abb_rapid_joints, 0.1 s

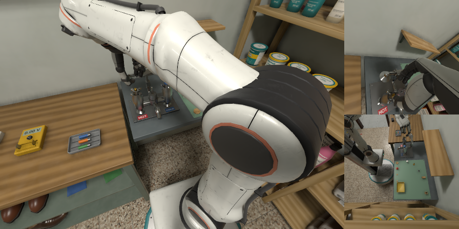R joints -29 -3 93 -63 92 47, 558 139 1074, 1 0 -100, 76 -65 1, 52, tips 21 30 176, 33 103 178, 9 103 178, -14 57 94, -30 55 85. Torso joints 352. Base. Head -17 49. Camera 15 134 1416, 63 -20 -75, -30 -96 0
MoveAbsJ [-28.9,-2.7,93.1,-63.4,92.0,46.8], vmax, fine, tool0;
g_MoveTo 52.1;
Set_thumb [21.1,29.7,176.2];
Set_index [33.3,103.2,177.6];
Set_middle [8.8,102.9,177.7];
Set_ring [-13.9,56.7,94.0];
Set_little [-30.4,55.4,85.0];
Set_torso [351.8];
Set_base [0.0,0.0,0.0];
Set_head [-17.2,48.6];

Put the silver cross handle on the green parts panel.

MoveAbsJ [-28.9,-2.9,94.1,-62.6,91.6,46.9], vmax, fine, tool0;
Set_thumb [20.9,29.6,176.1];
Set_index [33.3,103.4,177.6];
Set_middle [8.8,103.2,177.6];
Set_ring [-14.0,56.8,93.6];
Set_little [-29.9,55.3,84.6];
